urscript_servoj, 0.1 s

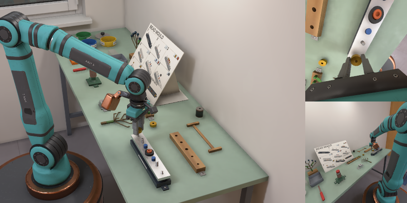R joints 33 -13 123 0 70 -167, 436 -243 80, -1 0 -100, -72 -70 1, 30. Camera 130 -1571 1050, 23 82 -52, 97 -26 1
servoj([0.5719, -0.2184, 2.1390, -0.0063, 1.2226, -2.9137])
rq_move(185)

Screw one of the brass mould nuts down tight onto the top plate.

servoj([0.5720, -0.2153, 2.1489, -0.0062, 1.2099, -2.9139])
rq_move(255)
